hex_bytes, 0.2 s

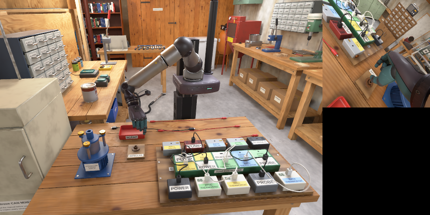R -105 550 825, 4 99 -12, 48 -13 -87, 17, tips 15 25 124, 15 69 126, 6 44 74, -10 41 66, -21 40 59. Base. Camera 670, -1 45 89, 100 1 0

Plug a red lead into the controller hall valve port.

A3E88B7EF6E77F45A8DD18007EA80080E7B57EE8018007F28018007F2800800800800800800
